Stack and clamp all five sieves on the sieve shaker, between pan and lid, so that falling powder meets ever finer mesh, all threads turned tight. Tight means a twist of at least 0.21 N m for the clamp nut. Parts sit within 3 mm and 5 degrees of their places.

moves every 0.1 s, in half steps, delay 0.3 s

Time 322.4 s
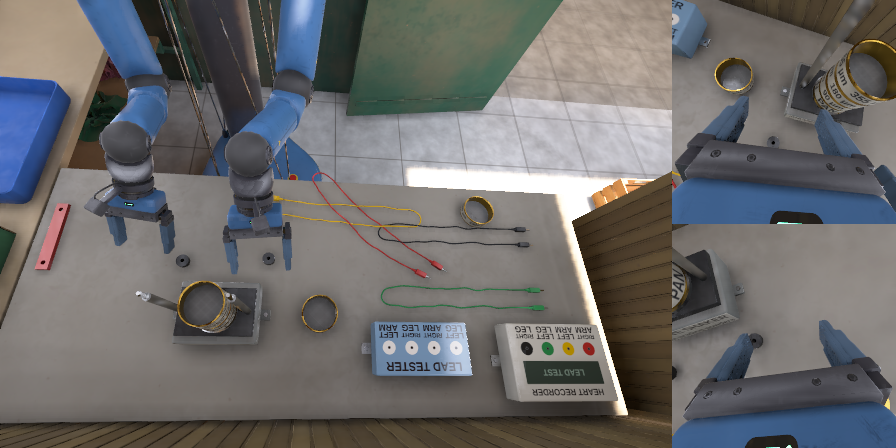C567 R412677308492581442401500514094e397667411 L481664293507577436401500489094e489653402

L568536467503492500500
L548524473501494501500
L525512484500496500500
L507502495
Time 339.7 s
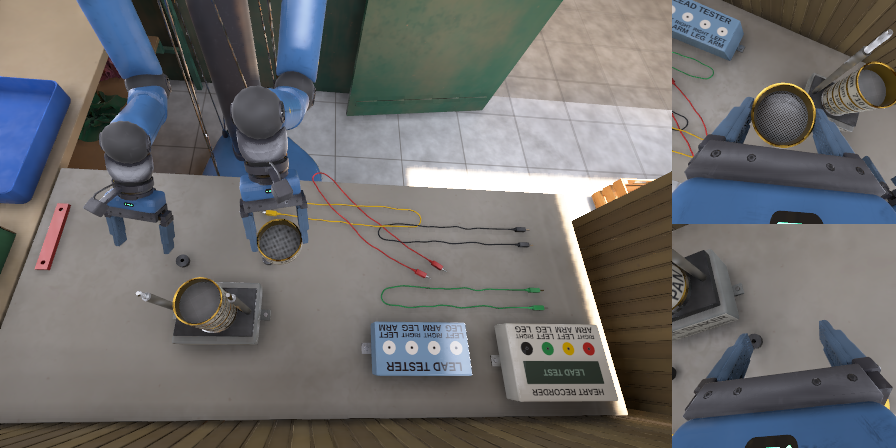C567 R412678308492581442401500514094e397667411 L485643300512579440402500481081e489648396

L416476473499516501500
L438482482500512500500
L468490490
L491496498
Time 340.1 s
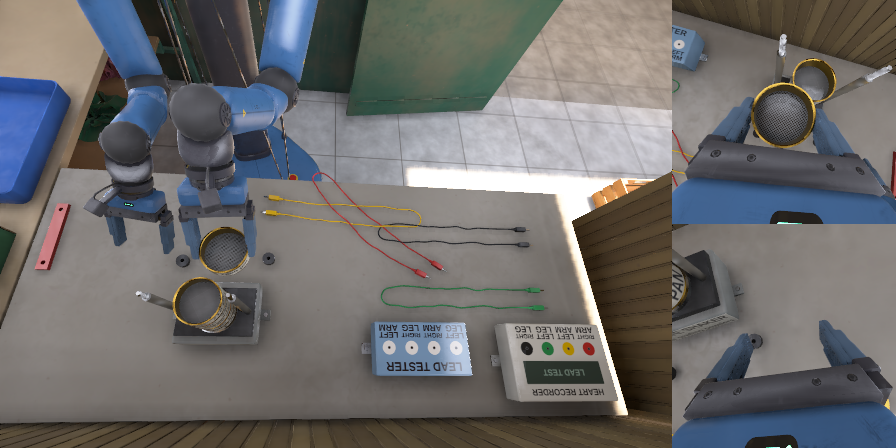C567 R412678308492581442401500514094e397667411 L463637293504579439400500495081e479641389

hold
hold
L502506480
L502512459499500501500
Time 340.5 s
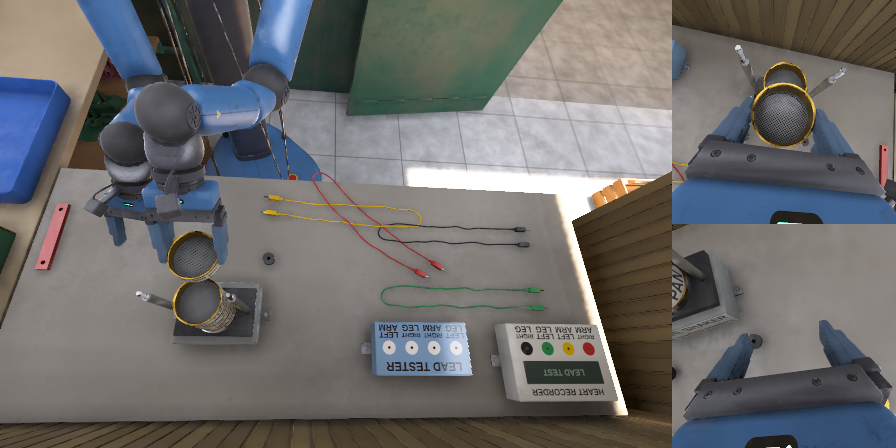C567 R412678308492581442401500514094e397667411 L454635290500579439400501500081e475637386

L501514445
L501518442
L502520450
L501522463
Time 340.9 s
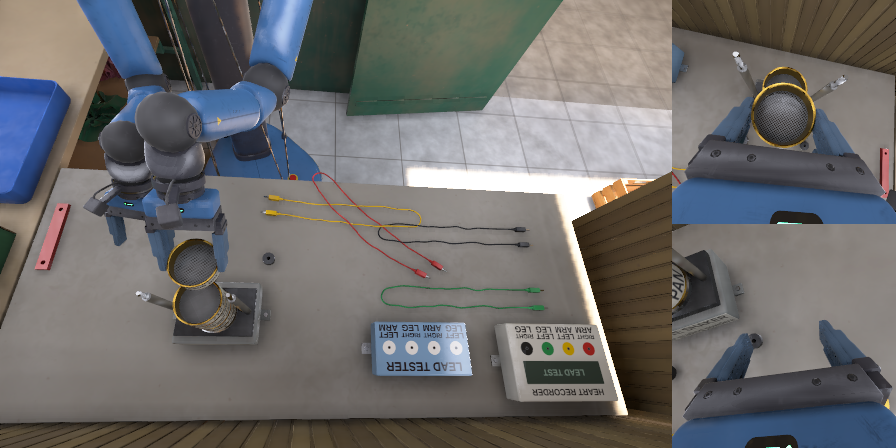C567 R412677308492581442401500514094e397667411 L454636286500579439400500500081e476635384

L499522480
L500518494
L500510500
hold
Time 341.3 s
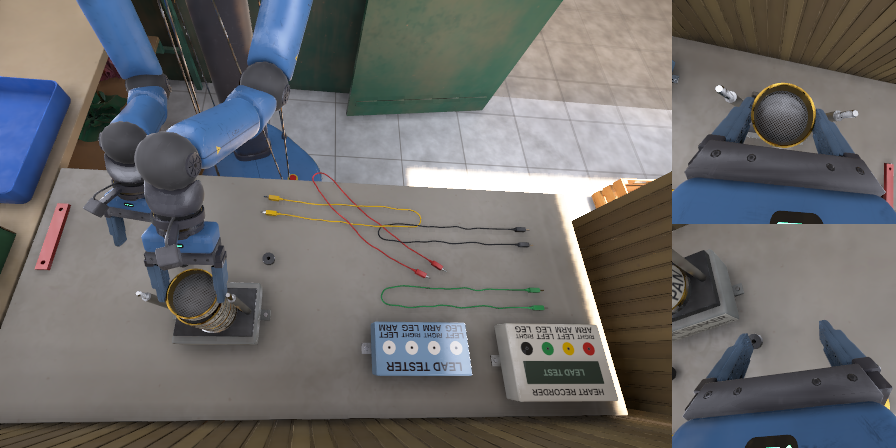C567 R412678308492581442401500514094e397667411 L454641275500579439400500500081e476629380

hold
L500502500500500500510
L500502500500500500506
hold
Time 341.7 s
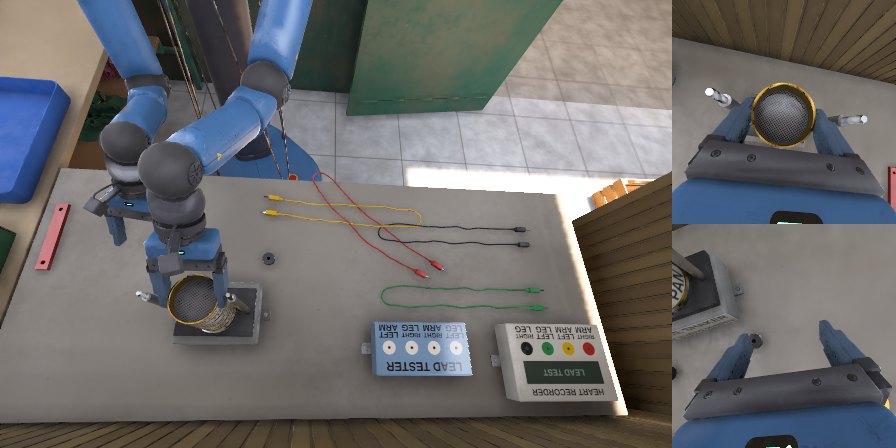C567 R412678308492581442401500514094e397667411 L454644274500579438400500500081e476630380

hold
hold
hold
hold
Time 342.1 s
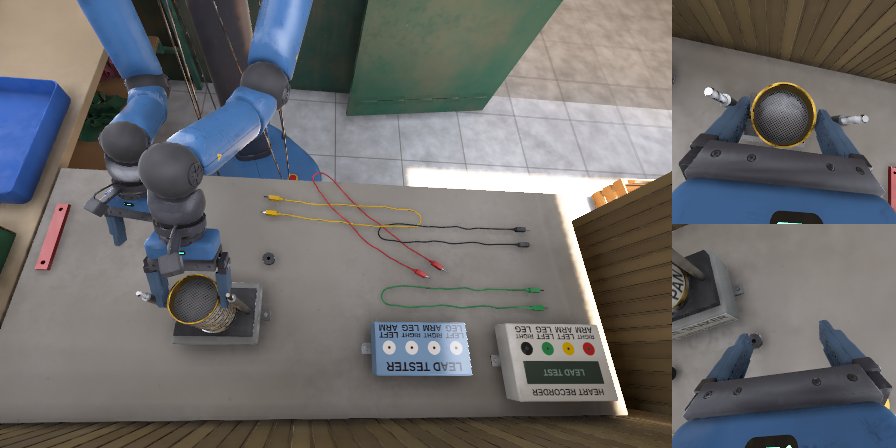C567 R412678308492581442401500514094e397667411 L454644274500579438400500500087e476630380

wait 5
R490498523501510501460 L499490526
R477498547503518500460 L500482551
R466500568503526500460 L501476571
R461500583504532498500 L507474579500498500507
R458498589504534498469 L529482564500494500500
